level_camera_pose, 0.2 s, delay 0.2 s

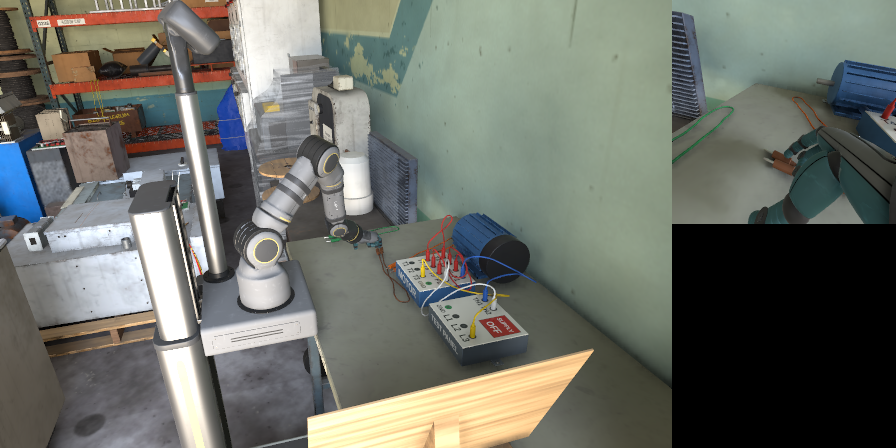R 69 733 1434, -3 82 57, 100 0 5, 48, tips 13 -2 104, 12 80 105, 5 36 62. Base. Camera 764, -2 41 91, 100 6 0
R517683609497582557600500505048t500500500i500500500m500500500 B500500500

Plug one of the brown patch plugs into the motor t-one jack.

R517686611497582557600500505048t499500500i500501500
